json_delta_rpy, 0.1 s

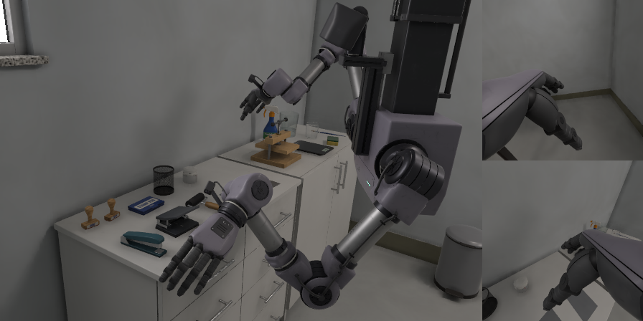R 452 -426 328, 53 -11 -84, 1 -99 14, 96, tips 15 -12 123, 26 105 124, 5 106 125, -16 106 122, -40 102 103. L 531 406 179, 50 15 -85, -20 -94 -28, 96, tips 15 12 123, 26 -105 124, 5 -106 125, -16 -106 122, -40 -102 103. Base. Camera 401 1069 651, 3 -94 -33, -100 -5 5

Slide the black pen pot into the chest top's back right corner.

{"right": {"position": {"x": 2.7, "y": 0.4, "z": -3.0}, "rotation": {"roll": 0.4, "pitch": -0.3, "yaw": 1.0}}}
